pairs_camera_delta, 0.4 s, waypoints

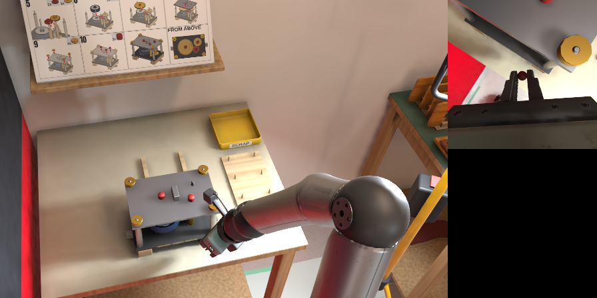R -39 219 1171, -43 34 83, 61 -57 55, 15. Base. Camera 1100, 6 -66 -74

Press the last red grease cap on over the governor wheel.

position x=-6 y=-77 z=-48 rotation rx=+0.4 ry=-0.4 rz=+0.6 grip=-15 | base forward=+0 left=+0 turn_left=+0.0
